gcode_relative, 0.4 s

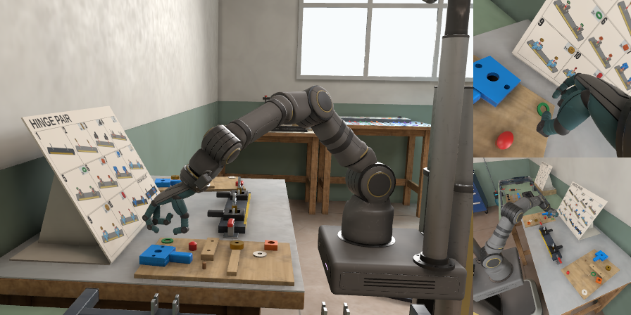R 534 308 23, 2 10 -100, 98 -17 0, 18, tips 14 18 90, 14 61 92, 5 36 62. Base. Camera 336 1143 327, 7 -98 -17, -100 -7 2

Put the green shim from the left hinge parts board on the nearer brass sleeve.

G91 G1 X-1.3 Y-0.5 Z-13.2 A0.5 B-0.1 C0.5 S18.7
